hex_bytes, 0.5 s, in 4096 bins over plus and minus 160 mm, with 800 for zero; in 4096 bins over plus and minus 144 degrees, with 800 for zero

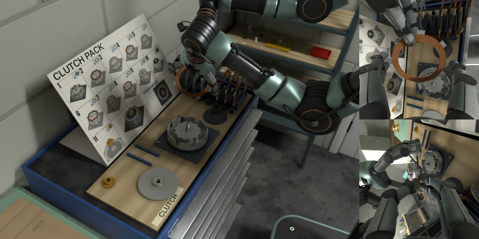R 55 564 881, -18 53 -83, 0 84 54, 0, tips 0 -7 145, 12 7 146, -12 7 146. L 45 585 831, -2 87 49, 84 28 -46, 126, tips 0 73 145, 12 -72 147, -12 -72 147. Base. Camera 757, 0 67 74, 100 -1 0

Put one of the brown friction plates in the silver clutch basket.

800800800800800800FFF8008008008008008008008008008008008008008008003128007A180880085C80480085E806800800800
